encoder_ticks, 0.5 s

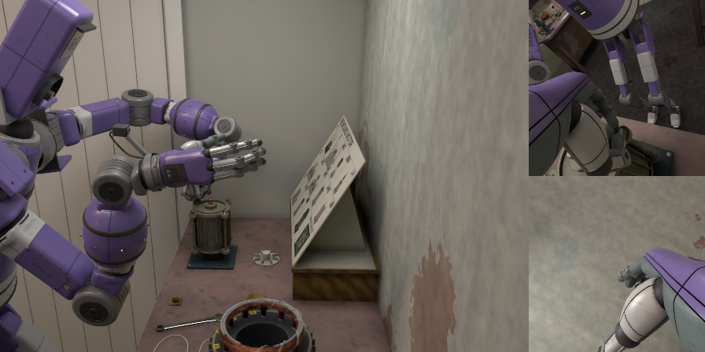R joints 60 -3 15 136 8 -70 79, 545 -237 489, 83 53 18, 52 -85 10, 96, tips 15 -12 123, 21 106 124, 4 106 125, -13 107 122. L joints 120 54 -105 82 128 -96 -116, 441 271 164, 0 0 -100, 79 61 0, 4, tips 19 -32 106, 19 -58 108, 7 -45 63, -10 -43 55. Torso joints 449. Base. Camera 525 -1099 747, 7 93 -35, 100 -8 0
2727,2017,2216,3592,2135,1252,2952,96,15,-12,123,21,106,124,4,106,125,-13,107,122,3410,2660,850,2979,3507,952,728,4,19,-32,106,19,-58,108,7,-45,63,-10,-43,55,449,0,0,2048

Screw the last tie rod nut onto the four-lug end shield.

2725,2017,2217,3591,2136,1255,2951,96,15,-12,123,21,106,124,4,106,125,-13,107,122,3470,2655,876,3019,3552,929,815,12,18,-27,107,17,-66,108,7,-43,73,-10,-41,63,449,0,0,2048
